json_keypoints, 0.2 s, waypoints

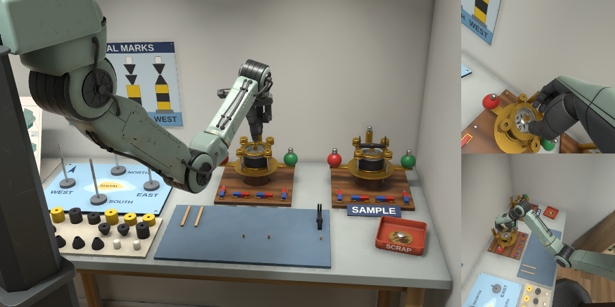R 757 144 182, 1 -1 -100, 84 54 0, 30, tips 19 32 149, 30 81 150, 9 81 150, -13 49 79. Base. Camera -397 -781 878, 66 59 -46, 64 -76 -6
{"arm": {"points": [756.0, 145.3, 302.4, 735.7, 130.5, 182.4, 777.7, 157.6, 182.4], "thumb": [18.9, 31.6, 148.9], "index": [30.4, 80.8, 149.6], "middle": [8.7, 80.7, 150.2], "ring": [-13.4, 48.9, 79.2]}, "base": [0.0, 0.0, 0.000]}

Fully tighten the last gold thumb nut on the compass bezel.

{"arm": {"points": [753.9, 129.3, 302.3, 738.4, 110.1, 182.1, 770.3, 149.3, 182.4], "thumb": [18.3, 30.9, 149.2], "index": [30.3, 80.7, 149.6], "middle": [8.7, 80.8, 150.3], "ring": [-13.4, 48.9, 79.3]}, "base": [0.1, 0.0, 0.000]}
